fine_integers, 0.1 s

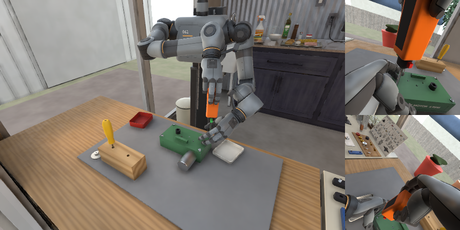R 554 204 255, 0 -2 -100, 96 27 0, 36, tips 17 20 124, 26 72 124, 6 72 125, -14 42 57. L 553 183 85, 9 -79 -61, -100 -9 -3, 80, tips 17 1 123, 28 -95 125, 6 -95 125, -13 -41 67. Camera 1143 325 548, -76 -38 -53, -42 91 -4
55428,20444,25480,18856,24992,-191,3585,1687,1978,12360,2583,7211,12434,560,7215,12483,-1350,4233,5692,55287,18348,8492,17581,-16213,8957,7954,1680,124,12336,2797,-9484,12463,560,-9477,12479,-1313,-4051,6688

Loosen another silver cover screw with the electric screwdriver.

55532,20472,24509,18865,25002,-234,2106,1999,5112,11438,2488,5672,12050,560,5587,11942,-1327,4154,5737,55317,18353,7959,17595,-16082,8734,8046,1684,198,12382,2804,-9489,12460,560,-9640,12540,-1316,-4051,6719
